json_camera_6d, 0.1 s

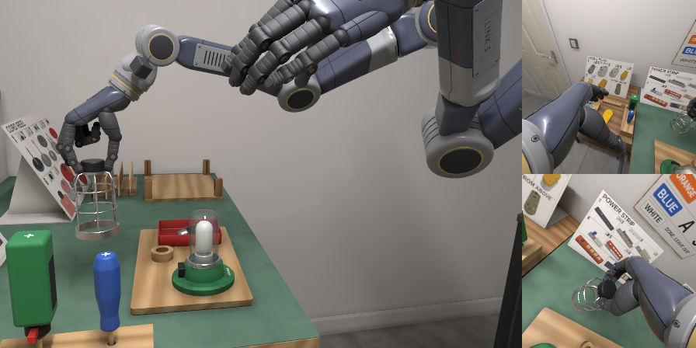R -295 -17 732, -5 97 24, -96 2 -27, 32, tips 14 22 124, 24 67 126, 6 70 125, -10 42 60, -21 40 55. L 12 -108 446, -56 65 52, 63 -8 77, 96, tips 15 12 123, 21 -106 124, 4 -106 125, -13 -107 122, -28 -104 102. Base. Camera 423, 5 -97 -23
{"right": {"position": [-0.295, -0.017, 0.732], "rotation": [0.271, 0.240, -0.932, -0.962, 0.022, -0.274], "gripper": 0.032, "thumb": [0.014, 0.022, 0.124], "index": [0.024, 0.067, 0.126], "middle": [0.006, 0.070, 0.125], "ring": [-0.010, 0.042, 0.060], "little": [-0.021, 0.040, 0.055]}, "left": {"position": [0.012, -0.108, 0.446], "rotation": [-0.545, -0.756, 0.363, 0.629, -0.081, 0.773], "gripper": 0.096, "thumb": [0.015, 0.012, 0.123], "index": [0.021, -0.106, 0.124], "middle": [0.004, -0.106, 0.125], "ring": [-0.013, -0.107, 0.122], "little": [-0.028, -0.104, 0.102]}, "base": [0.000, 0.000, 0.000]}

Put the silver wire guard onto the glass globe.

{"right": {"position": [-0.261, -0.058, 0.730], "rotation": [0.491, 0.225, -0.842, -0.870, 0.083, -0.485], "gripper": 0.017, "thumb": [0.017, 0.045, 0.118], "index": [0.022, 0.055, 0.122], "middle": [0.006, 0.061, 0.122], "ring": [-0.011, 0.041, 0.060], "little": [-0.021, 0.040, 0.055]}, "left": {"position": [0.012, -0.107, 0.446], "rotation": [-0.545, -0.756, 0.363, 0.629, -0.081, 0.774], "gripper": 0.096, "thumb": [0.015, 0.012, 0.123], "index": [0.021, -0.106, 0.124], "middle": [0.004, -0.106, 0.125], "ring": [-0.013, -0.107, 0.122], "little": [-0.028, -0.104, 0.102]}, "base": [0.000, 0.000, 0.000]}
